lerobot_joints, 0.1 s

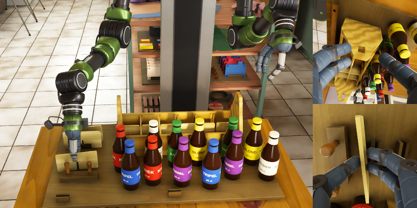R joints 13 27 63 18 -54 145, 686 -342 829, 1 -6 -100, -97 -25 0, 6, tips 0 -14 145, 12 11 147, -12 9 147. L joints 18 -2 137 12 -93 -166, 452 270 1033, 10 -29 -95, 94 34 0, 38, tips 0 28 145, 12 -27 146, -12 -27 146. Torso joints 664. Base. Camera 1645 1 1599, -86 -7 -51, -8 100 0
{"right_j1.pos": 13.3, "right_j2.pos": 27.0, "right_j3.pos": 63.4, "right_j4.pos": 18.5, "right_j5.pos": -54.0, "right_j6.pos": 144.9, "right_grip.pos": 5, "right_thumb_x.pos": 0.0, "right_thumb_y.pos": -13.6, "right_thumb_z.pos": 145.2, "right_index_x.pos": 11.5, "right_index_y.pos": 10.6, "right_index_z.pos": 146.8, "right_middle_x.pos": -11.5, "right_middle_y.pos": 8.6, "right_middle_z.pos": 147.1, "left_j1.pos": 17.9, "left_j2.pos": -1.9, "left_j3.pos": 137.2, "left_j4.pos": 12.1, "left_j5.pos": -93.3, "left_j6.pos": -165.8, "left_grip.pos": 30, "left_thumb_x.pos": 0.0, "left_thumb_y.pos": 28.4, "left_thumb_z.pos": 145.2, "left_index_x.pos": 11.5, "left_index_y.pos": -27.1, "left_index_z.pos": 146.2, "left_middle_x.pos": -11.5, "left_middle_y.pos": -27.2, "left_middle_z.pos": 146.4, "t1.pos": 664.3, "forward.pos": 0.0, "left.pos": 0.0, "turn_left.pos": 0.0}

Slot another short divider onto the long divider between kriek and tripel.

{"right_j1.pos": 13.3, "right_j2.pos": 26.9, "right_j3.pos": 63.5, "right_j4.pos": 18.5, "right_j5.pos": -54.0, "right_j6.pos": 144.9, "right_grip.pos": 0, "right_thumb_x.pos": 0.0, "right_thumb_y.pos": -9.1, "right_thumb_z.pos": 145.3, "right_index_x.pos": 11.5, "right_index_y.pos": 5.6, "right_index_z.pos": 146.8, "right_middle_x.pos": -11.5, "right_middle_y.pos": 4.8, "right_middle_z.pos": 146.6, "left_j1.pos": 17.9, "left_j2.pos": -1.9, "left_j3.pos": 137.2, "left_j4.pos": 12.1, "left_j5.pos": -93.3, "left_j6.pos": -165.8, "left_grip.pos": 31, "left_thumb_x.pos": 0.0, "left_thumb_y.pos": 28.1, "left_thumb_z.pos": 145.1, "left_index_x.pos": 11.5, "left_index_y.pos": -27.7, "left_index_z.pos": 146.1, "left_middle_x.pos": -11.5, "left_middle_y.pos": -27.7, "left_middle_z.pos": 146.2, "t1.pos": 664.3, "forward.pos": 0.0, "left.pos": -0.1, "turn_left.pos": 0.0}
